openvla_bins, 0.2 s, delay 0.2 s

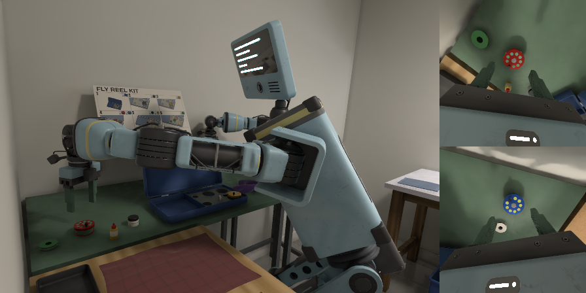R -58 64 1496, -4 98 18, 46 -14 88, 73. L -423 173 797, -5 98 17, 30 -14 94, 72. Base. Camera 432, 5 -98 -18

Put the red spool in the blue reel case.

128 128 128 128 128 128 169 128 144 132 128 128 128 168 128 128 128
